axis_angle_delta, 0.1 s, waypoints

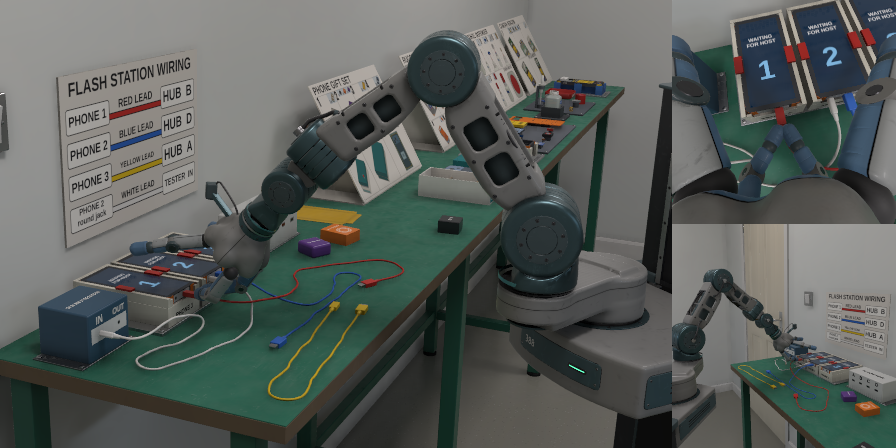R 588 -341 62, 33 -55 -76, -86 16 -49, 116, tips 0 -126 136, 128 0 134, 0 8 153, -11 0 154. Base. Camera 1117 1114 645, -45 -84 -29, -89 46 3

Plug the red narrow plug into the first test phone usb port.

position: -0.1 -0.2 0.0; rotation: 0.24 0.78 0.58 0.8; gripper: 11.3; thumb: 0.0 0.1 0.0; index: 0.0 0.0 0.0; middle: 0.0 0.8 0.0; ring: -0.8 0.0 0.0
base: 0.0 0.0 0.0
